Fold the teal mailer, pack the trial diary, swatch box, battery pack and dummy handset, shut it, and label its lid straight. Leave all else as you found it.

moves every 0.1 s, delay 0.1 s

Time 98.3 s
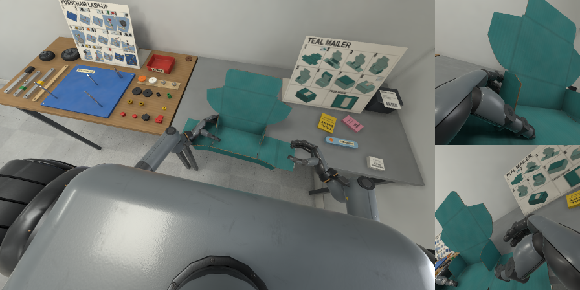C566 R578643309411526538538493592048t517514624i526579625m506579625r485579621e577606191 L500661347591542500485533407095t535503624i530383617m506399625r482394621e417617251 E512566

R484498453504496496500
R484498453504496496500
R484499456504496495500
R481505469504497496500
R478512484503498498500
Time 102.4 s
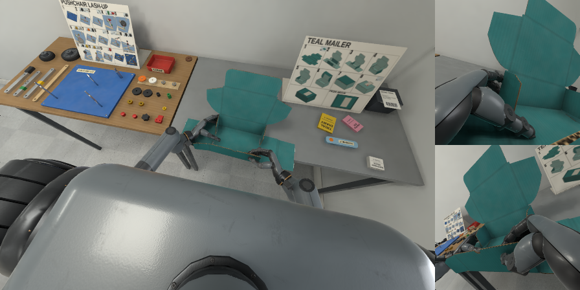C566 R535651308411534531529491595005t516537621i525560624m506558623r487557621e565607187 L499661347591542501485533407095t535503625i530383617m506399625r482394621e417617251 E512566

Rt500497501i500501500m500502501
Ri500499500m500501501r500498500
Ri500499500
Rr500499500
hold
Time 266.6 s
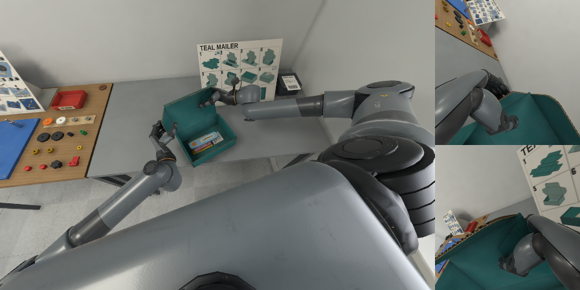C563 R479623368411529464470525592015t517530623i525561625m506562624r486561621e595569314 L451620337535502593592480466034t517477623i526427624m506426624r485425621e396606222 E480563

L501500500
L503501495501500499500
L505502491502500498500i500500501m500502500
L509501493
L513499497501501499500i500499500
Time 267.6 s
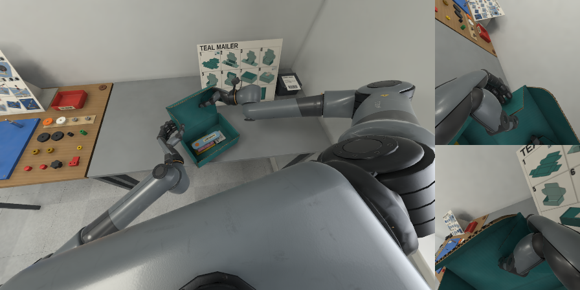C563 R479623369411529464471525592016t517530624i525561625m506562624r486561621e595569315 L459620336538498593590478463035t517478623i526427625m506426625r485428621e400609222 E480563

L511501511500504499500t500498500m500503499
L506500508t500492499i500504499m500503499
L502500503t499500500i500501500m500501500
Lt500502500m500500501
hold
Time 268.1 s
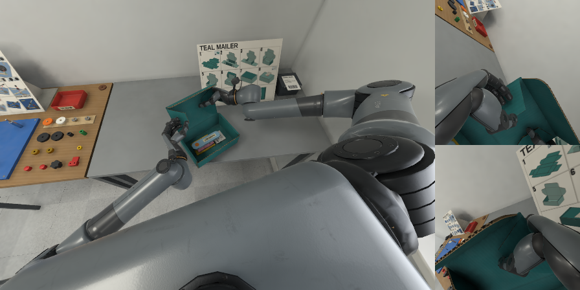C563 R479623369411529464470525592016t517530624i525561625m506562624r486561621e595569315 L463620339542498591588477459028t517475623i526430624m506430624r485429621e401609226 E480563

Li500499500
Rt500501500 L501500497501501500500t500506500i501494500m500493500r499494501
Rt500501500 L502500489503504500500t500507500i501493500m500490499r499491501
Rt500499500i500501500m500501500r500501500 L500500484503506499500m500490499r499491500
Rt500498500i500502500m500502500r500502500 L494499484502508499500i500497500m500497500r499493500
Rt500497500i500503500m500503500r500503500 L489499487502510499500m500501500
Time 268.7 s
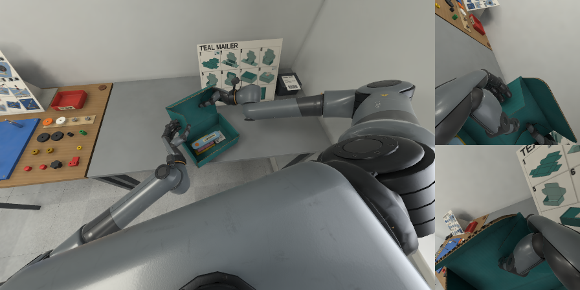C563 R479623369411529464470525592016t517529624i525561625m506562624r486561621e595568315 L464620335546495589586478454045t517483623i526423625m506421624r485421621e398608223 E480563

Rt500497500i500504500m500504500r500504500 L485500489501510499500
Rt500492500i501511500m500509500r499510500 L483501491500510499500m500502500r500502500
Rt500492499i501512500r499510500 L482501493500509499500r500504500
Rt501493499i501510499 L479503496500508499500
Ri500503500 L476506499500506499500
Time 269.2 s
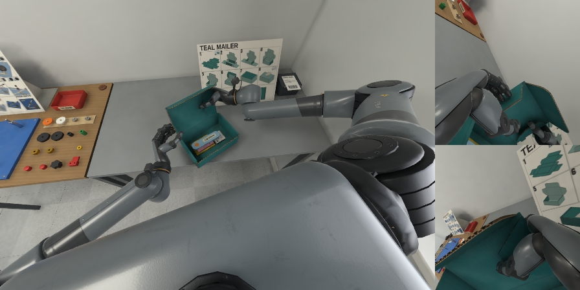C563 R479623368411529464470525592035t516520624i526572625m506571624r485571621e595569315 L457620329561493579576477439046t517484623i526422625m506422624r484420621e387596216 E480563

Ri500498500 L474509501500504500500
Rt500507500i500498500m500499500r500496500 L473509502501504500500
Rt501517498i500494499m500496499 L476507506
Rt501526495i499490498m500494498 L481504514500501500500
Rt501523494i499489498m500494498 L491501519
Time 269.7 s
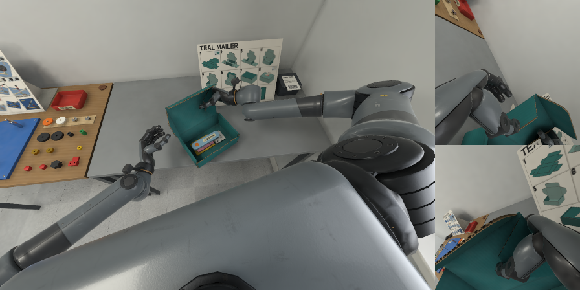C563 R479623368411529464470525592034t517522623i526573624m506572624r485571621e595569315 L444624330568492573570477433046t517484623i526422625m506422624r485422621e382588213 E480563

Rt500512497i500497500m500498500 L504500518
Rt499502500i500504501m500502501 L510500513
Rt499496501i501507501m500504501 L507500506500500500500
Rt499494501i501506501
Rt499499501i500500501m500498501r500497500
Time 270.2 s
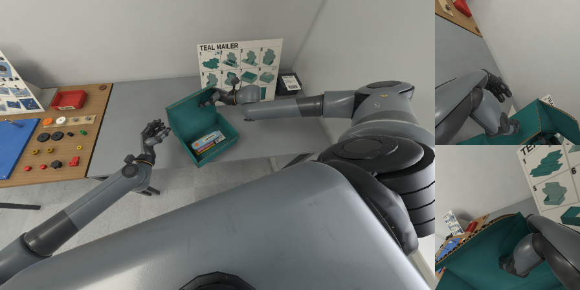C563 R479623368411529464470525592022t518530622i526569623m506569623r485570621e595569314 L444625337568492573570477432046t517484623i526422625m506422624r485422621e383591218 E480563

Ri500499501r500495500
Rt499501500
Rr500497500
Rr500498500 Lt500503500i500498500m500497500r500498500
L505499503t500505500i500495500m500495500r500495500
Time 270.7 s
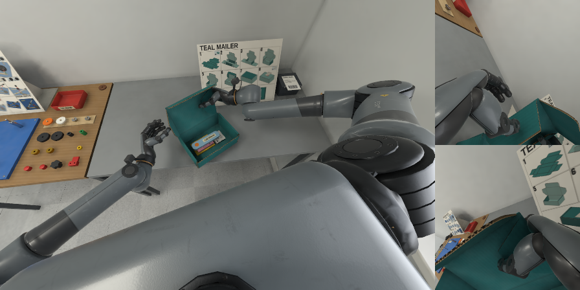C563 R479623368411529464470525592025t517527623i526570625m506567624r486565621e595569315 L444625337568492573570477432046t517484623i526422625m506422624r485422621e383591218 E480563

L511499507501499501500
L516499509e505509514
Rt500500501 L518500510t500502500
L517501512
L514501513
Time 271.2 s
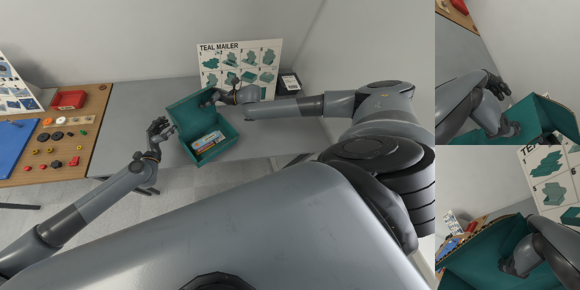C563 R479623368411529464470525592026t517526623i526570625m506567624r486564621e595569315 L450624341567492573571478433054t517488623i527417625m506417624r484417621e385594223 E480563

L509500509
Rt500501499
Lt500501501
L500500500
hold
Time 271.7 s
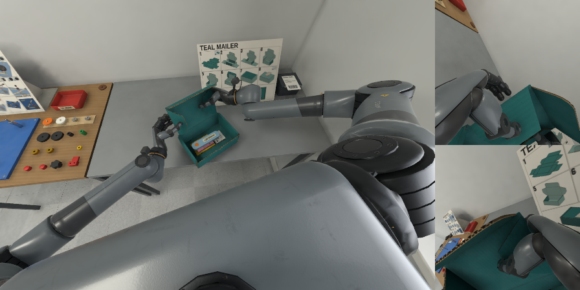C563 R479623368411529464470525592026t517526624i526570625m506567624r486564621e595569315 L454625344567492573571478433056t517490623i527417625m506417624r484417621e387596228 E480563

Lt500499500i500502500m500501500r500502500
L503500503t500497499i500505500m500505500r500505500
L507500505
L507500505t500496500i500505500m500505500r500505500
L505500504t500495500i500505500m500504500r500505500
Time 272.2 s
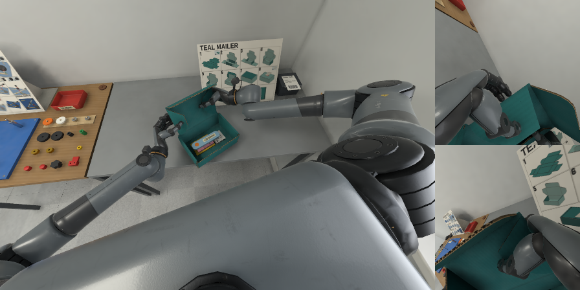C563 R479623368411529464470525592026t516526623i526570625m506567624r486564621e595569315 L455625345568492573571478433050t517488623i526421625m506421624r485421621e388597229 E480563

L504500503t500501500i500505500m500504500r500505500
L504500502t500502500i500505500m500504500r500505500
L504500502i500505500m500504500r500506500
L504500502i500505500m500504500r500506500
L504500503i500505500m500504500r501506500
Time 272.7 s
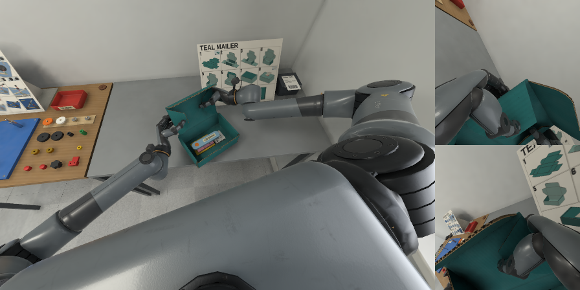C563 R479623368411529464470525592026t516526623i526570625m506567624r486564621e595569315 L458625347568492573571478433042t517487623i526429625m506427624r485429621e389598231 E480563

L503501503i500505500m500504500r501506500
L503501504i500505500m500504500r501506500
L502501504i500505500m500504500r501506500
Rt501501500 L502501505i500499500m500504500r501506500
L503501505i500499500m500504500r501506500
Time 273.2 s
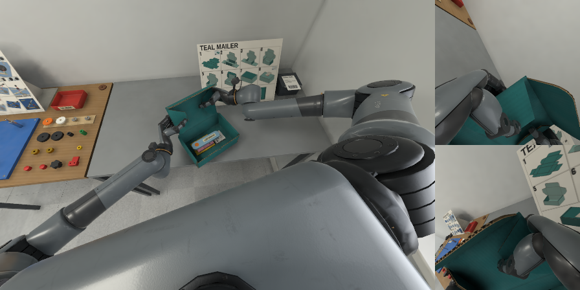C563 R479623368411529464470525592026t516526623i526570625m506567624r486564621e595569315 L459625348568492573571478433036t517487623i525436625m506434624r486438621e390599232 E480563

L503501505m500504500r501506500
Rt500501500 L502501504m500504500r500501499
L501500503m500504500r500500499
Lm500504500
Lm500504500
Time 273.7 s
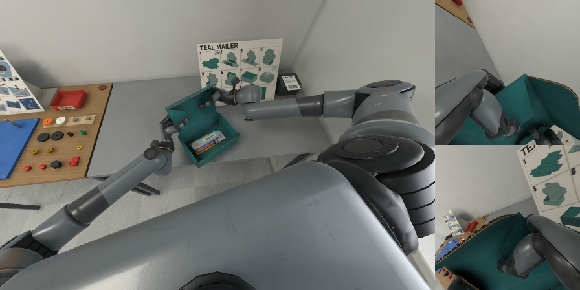C563 R479623368411529464470525592026t517525623i526570625m506567624r486564621e595569315 L460625350568492573571478433034t517488623i525435625m506440624r487443621e391600234 E480563

Lm500504500
Lm500505500
R502500502 Lt500485499i500506499m500502499r500501500
R506500504t500499500 L501500500t502471495i499513496m500505497r500503499
R509500505t500499500i500501500m500501500r500501500 Lt503461489i499519493m500509495r500504498
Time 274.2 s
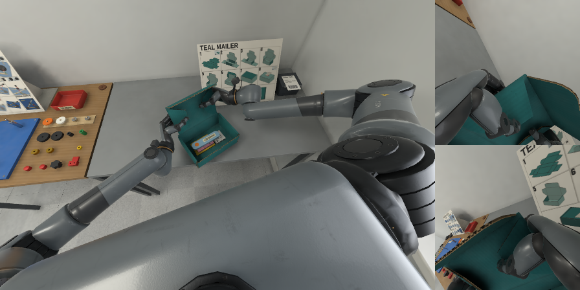C563 R479623369411529464470525592027t517525624i526570625m506567624r486564621e595568315 L460625351568492573571478433025t517482623i525438624m506443625r487444621e391600234 E480563

R510500506t500499500i500503500m500503500r500503500 Lm500513493r500504498
R511500507t500500499i500503500m500504500r500504500 Lt502479492i499516494m500516493
R511500507t499499499i500505500m500506500r499506500 Lt502479492i499517493r500501500
R511501508501499500500t499496499i501511500m500510500r499511500 Lt502478491i499517493m500516492
R512501509501497500500t499498499i501511500r499511500 Lt503475490i499518493m500517492
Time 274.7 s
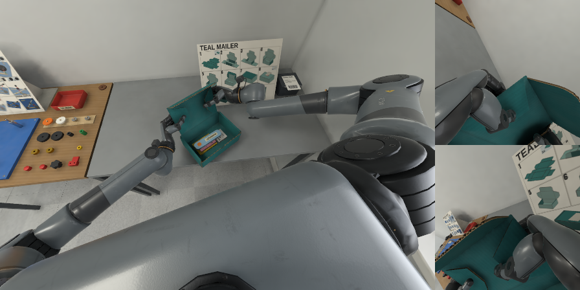C563 R483623371411529463470525592044t518513624i526576625m506573624r485569621e596565315 L461625351568492573571478433003t517467621i524447623m506449624r487447619e391600235 E480563

R512501509501495500500i501508499r499509500 Lt503474490r500501500
R511501508501494500500t498503500i500502500m500502500 Lt503473489m500517491
R511501507501495500500i500497500
R512501506502496500500t499507500i500498500m500499500r500497500
R514500505501497500500t500516499i500495500m500497500r500498500
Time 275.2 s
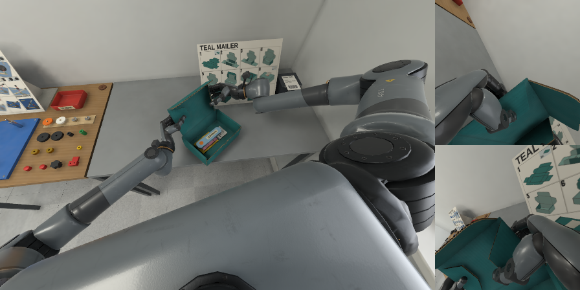C563 R489622374415529456462523590058t518507623i527584625m506580625r484581621e594560318 L460625351567492574571478433003t517469622i524449623m506451625r487448619e391600235 E480563

R517500506t500526497i499491500m500493499r500497499
R520499508t501537493i499485498m500489497r500495499
R523499511i499486499m500489497
R526499516t501535494m500490498r500496499 Lt504466486i499518492m500513493r500501500
R529500520t501533495i499488499
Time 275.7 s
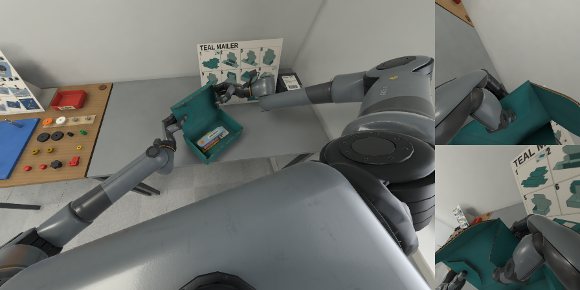C563 R495622375416528453458522588056t518508623i527581624m506581625r484583622e594558318 L462625352568492573570478432002t516469622i524450623m506451625r487448619e392601236 E480563

R532500524t501531495i499489499m500491498r500496499
R534500527t501529496r500497499 Lt505469486i498521490m500514491r500501500
R528500522t501528496i499490499m500491497
R512499509t501526497i499491499m500492498 Li499517491m500505495r500501500
R502499501t501524498i499492500m500493499 Lt505476488r500501500
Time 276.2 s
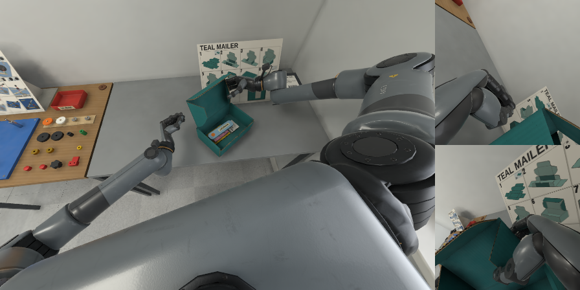C563 R508622384416529455460522589055t517509623i527581624m506581625r484584621e594556319 L460625351567492573571478433000t516458620i524452624m506454624r487450619e391600234 E480563

Rt501523498i500493500m500494499 Lr500501500
Rt502521498i500493500 Lr500501500
Lr500501500
Rt502523497i499491500 Lr500501500
Lr500501500
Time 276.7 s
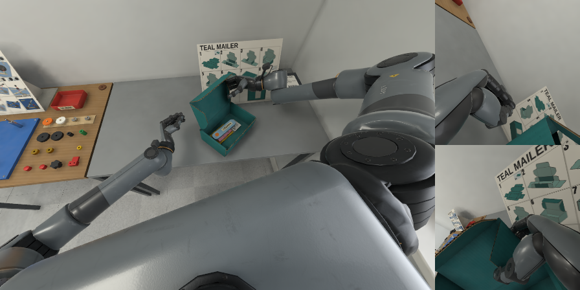C563 R508622385416529455460522589055t517509624i527582624m506580625r484584621e594556319 L460625351567492573571478433000t516457620i524451624m506452623r487451619e391600234 E480563

Rt502521498i499492500r500497500 Lr500501500
Rt501509500i500496500m500497500r500499500 Lr500501500
R501500499t500499500i500499500m500501500r500501500 Lr500501500
Rt500499500i500501500
R501500498t500499500i500502500m500502500r500502500
R501500498t500499500i500502500m500502500r500502500
R502500498t500497500i500503500m500504500r500504500
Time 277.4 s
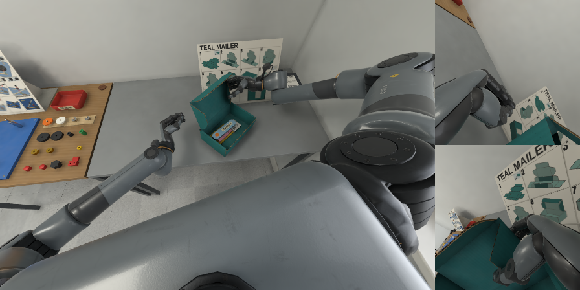C563 R508622384416529455460522589060t516507624i527584624m506582625r484585621e594556318 L460625351567492573571478433000t516457620i524451624m506452623r487453619e391600234 E480563

Rt500492500i501509500m500510500r499509500
R501500498t500488500i501516500m500515500r499512500
R501500498t501485499i502517499m500517500r499512500
R502499499t501488498i501512499m500515500r499513500
R502499499r499508500
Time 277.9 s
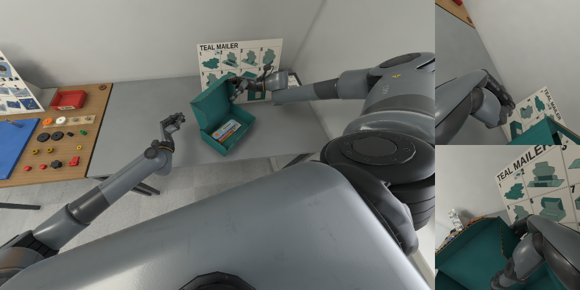C563 R509622384416529455460522589090t516494623i529601624m506598625r483599621e595556318 L460625351567492573571478433000t516457620i524451624m506452623r487453619e391600234 E480563

hold
R500500499
R500500499
hold
hold
R506500505
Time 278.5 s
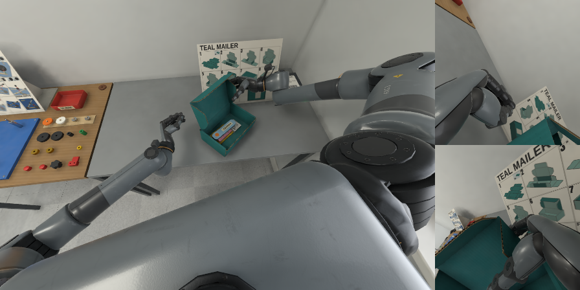C563 R510622383416529455460522589096t517487622i529605624m506607625r482607621e595556318 L460625351567492573571478433000t516457620i524451624m506452623r487453619e391600234 E480563

R512500511
R514500513
R514500514
R516500515
R518500515
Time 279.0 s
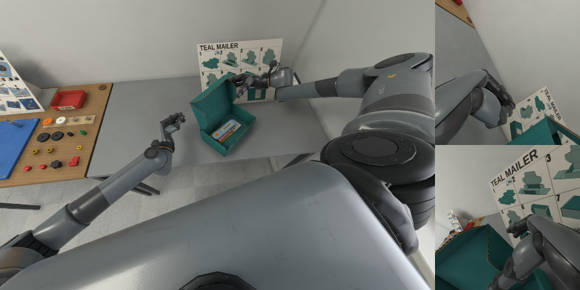C563 R516622389416529455460522589096t517487622i529605624m506607625r482607621e594557319 L460625351567492573571478433000t516457620i524451624m506452623r487453619e391600234 E480563

R520500515
R520499515
R513500510
hold
hold
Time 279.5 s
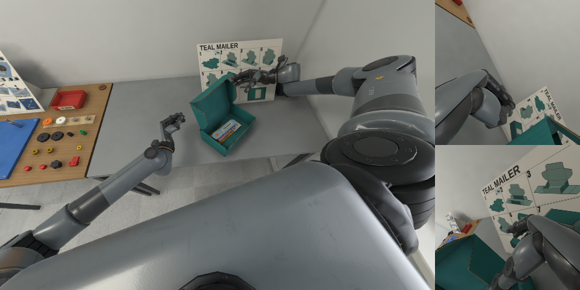C563 R525622396416529455460522589096t517487622i529605624m506607625r482607621e591559321 L460625351567492573571478433000t516457620i524451624m506452623r487453619e391600234 E480563

hold
R508501492512495500500t500502501i500497501m500497500r500497500
R515503484524490501500t500504502i499495501m500495500r500495500
R519504481529489502500r500495500e512502489
R518503480529488503500i500497500m500496500r500495500e510502490
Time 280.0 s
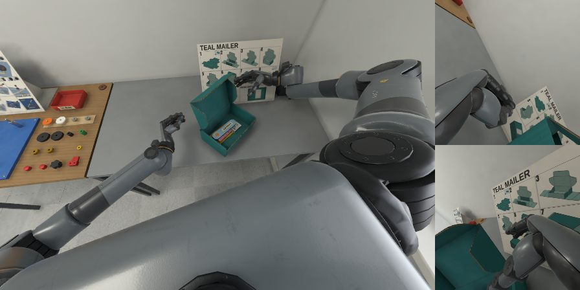C563 R529623391419539455452501588094t517490623i528599626m506604625r482602621e593560319 L460625351567492573571478433000t516457620i524451624m506452623r487453619e391600234 E480563

R518503480529488502500t500505501i500500499m500496500r500495500e510504491
R517504481528488502500t500508500i500502498m500496499r500495500e509503489
R518504480528488502500m500496500r500495500e508502492
R518504480528488502500t499505500m500495500r500495500
R518504480528488502500t499506500i500499499m500495500r500495500
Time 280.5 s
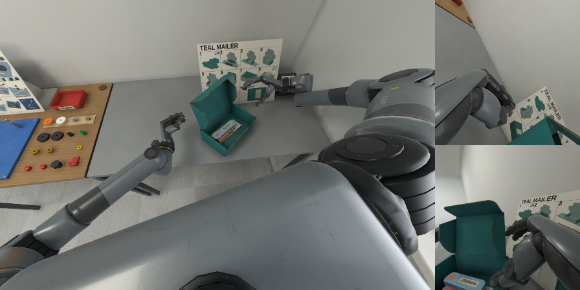C563 R539626381426559466436457564081t517499623i528596625m506597625r483595621e599561313 L460626351567492573571478433000t516457620i524451624m506452623r487453619e391600234 E480563

R518504479528488502500t500507500i500496500m500495500r500495500
R518504478528488502500t500506500i500495500m500495500r500495500
R516506476528489502500t500506500i500495500m500495500r500495500 L500499501500499501500
R513510469528491502500t500506500i500495500m500495500r500495500 L501496505501498506500
R508513460526494502500i500495500m500495500r500495500 L503492510501497512500
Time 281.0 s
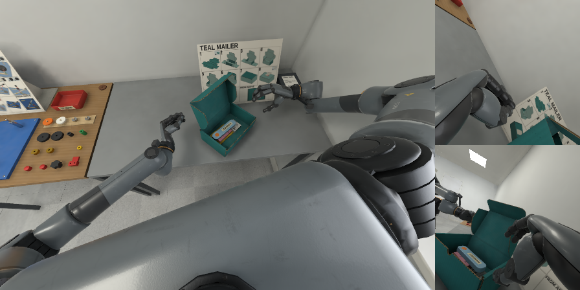C563 R548629370430570487429432519066t517508623i528591625m506589625r484587621e604561308 L460625351567493574572480433000t516457620i524451624m506452623r487453619e391600235 E480563

R497515455518501501500t500505500i500495500m500495500r500495500 L504490512501496515500
R488517452509506501500t500504500i500495500m500495500r500495500 L505490513502495515500
R482517452504509501500t500504500i500495500m500495500r500495500 L504491513502495515500
R480518453501511501500t500503500i500495500m500495500r500495500 L504490513501496515500
R479517455500512501500t500504500i500495500m500495500r500495500 L504490513501496515500
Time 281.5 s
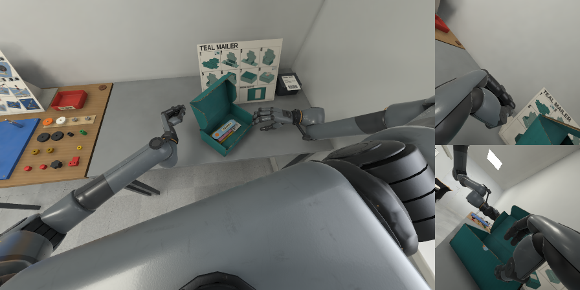C563 R544638346429570509431428508051t517514623i527583625m506582625r485579621e612553296 L462621358561508579579503439000t516457620i524451624m506452623r487453619e392599243 E480563

R479518454500512501500i500495500m500495500r500495500e505497490 L505491514502495515500
R478519457500511501500t500503500i500495500m500495500r500495500 L508493513501496511500
R477518463500509501500t500503500i500495500m500495500r500495500 L511495512501498507500
R479515477500506501500t500503500i500495500m500495500r500495500 L512497510e508499515
R483512490t500503500i500495500m500495500r500495500 L512498509500500501500e508500513
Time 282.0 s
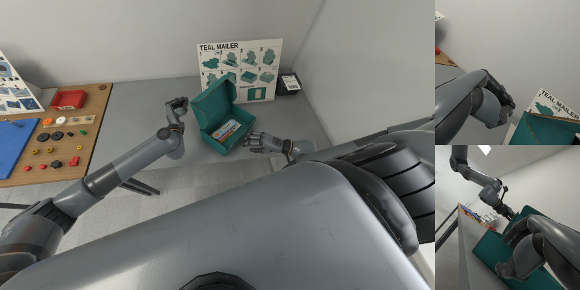C563 R532648325430568523435427522039t517519623i526575625m506574625r485571621e615554290 L466617365553518583580520444000t516457620i524451624m506452623r487453619e396599252 E480563

R486510499t500504500i500495500m500495500r500495500 L507499506
R486510503i500495500m500495500r500495500
R485510503t500504500i500495500m500495500r500495500
R486509502t500504500i500495500m500495500r500495500
R492505502t500504500i500495500m500495500r500495500
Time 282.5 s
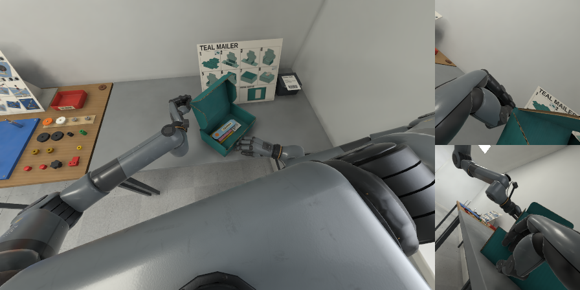C563 R524654325430568523436426522026t517524623i525567625m506566625r486563621e613563291 L469617367553518583580520444000t516457620i524451624m506452623r487453619e398599255 E480563

R498502501t500504500i500495500m500495500r500495500
R500500500t500504500i500495500m500495500r500495500
Rt500504500i500495500m500495500r500495500
Rt500504500i499495500m500494500r500495500
Rt500505500i499494500m500494500r500495500
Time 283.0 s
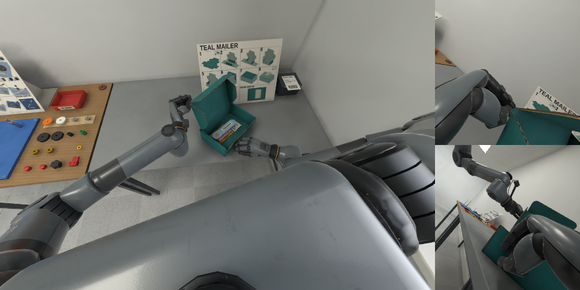C563 R522655325430568523436427522012t517530623i525559625m506558625r487555621e613565291 L469617367553518583580520444000t516457620i524451624m506452623r487453619e398599255 E480563

Rt500505500i499494500m500494500
Rt500505500i499494500
R500500500t500505500
R498499502t500505500 L499501505
R496498504t500505500 L497502512502501499500
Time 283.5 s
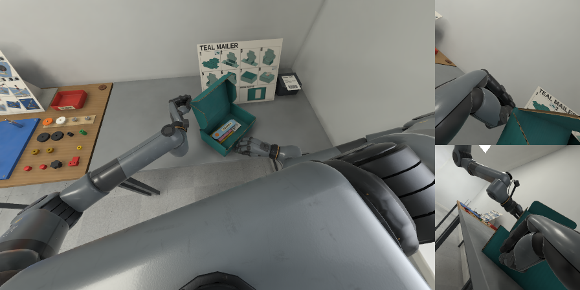C563 R522655325430568523436427522000t517537624i524552625m506551625r487551621e613565291 L469617367553518583580520444000t516457620i524451624m506452623r487453619e398599255 E480563

R495497504t500503499i500499499m500500499 L503501512503503497500
R495498504t501511496i499493497m500497498 L512501506502504495500
Rt503523490i499486493m500494496 L518496497500503495500
R499499501t505533483i498480490m500490495 L519490489497501495500
Rt505531483 L519486485494500495500
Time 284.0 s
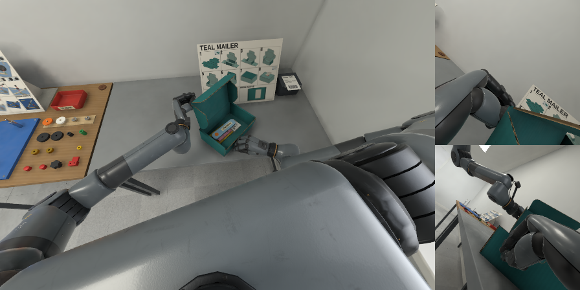C563 R521654327430568523436427522000t516543622i524551624m506550623r487550621e613565291 L474616369558513580579516441000t515457620i524451624m506452623r487453619e401600257 E480563

L519486484492499496500
L520489484493499497500
L521492484494499498500e505501505
Rm500491495 L521495483494499499500
L522498483495499500500
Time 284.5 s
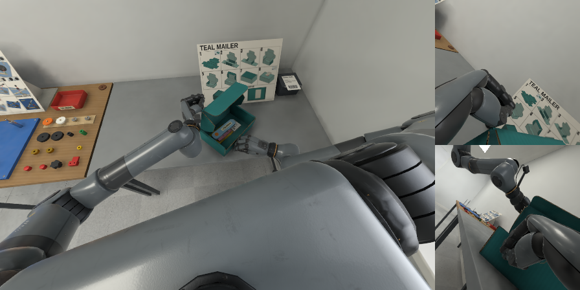C563 R520654327430568523436427522000t516545622i524551625m506550624r487550620e613565292 L484610361558519579580504441000t515457620i524451624m506452623r487453619e402601259 E480563

L522501483496499499500
L521503483496499499500
L521505483496500499500
L521506483496500499500
L521508484495499499500
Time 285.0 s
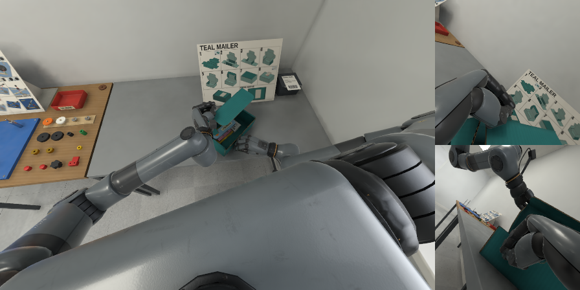C563 R520654327430568523436427522000t516545621i524551625m506550624r487550620e613565292 L496612351557525578581498441000t516456620i524451624m506452623r487453619e409605259 E480563

L520510485494499499500r500501499
L514508489495500499500
hold
hold
L500500500500500500500
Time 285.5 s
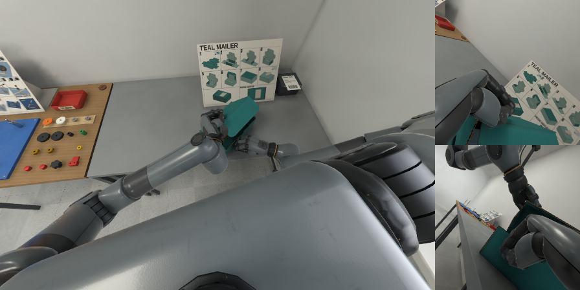C563 R520654327430568523436427522000t516545621i524551625m506550624r487550620e612565292 L502615346557530577581493442000t516456620i524451624m506452623r487451620e415608258 E480563

hold
R504495498
R514484494
R523473492
R524466493
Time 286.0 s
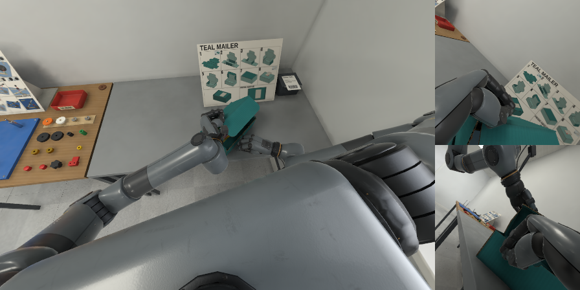C563 R525649325431568523436427522000t516545621i524551625m506550624r487551621e614561291 L502615346557530577581493442000t516456620i524451624m506452623r487452619e415608258 E480563

R518462497
R511457504500499499500 L500500500
R506455509
R503452511499499500500
R498458513499499500500
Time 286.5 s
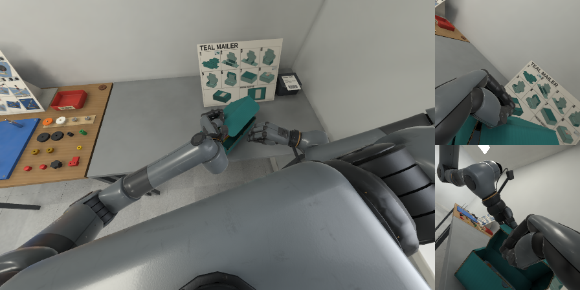C563 R532627326432569523434428522000t516545621i524551625m506550624r487551621e614536288 L502615346557530577581493442000t516456620i524451624m506452623r487452619e415608258 E480563

R488472519500499500500
R480487523
R476497524
R479501520
R488501511
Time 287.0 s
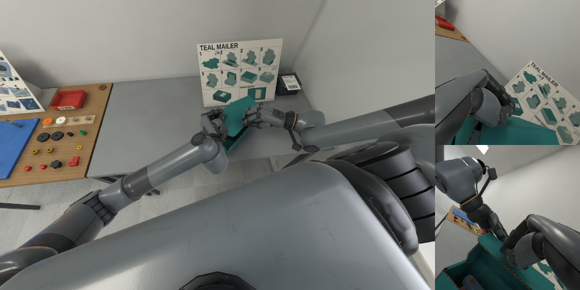C563 R524616337431569521434428521000t516545621i524551625m506550624r487551621e613530288 L502615346557530577581493442000t516456620i524451624m506452623r487452619e415608258 E480563

hold
hold
hold
hold
R498507501500501501500
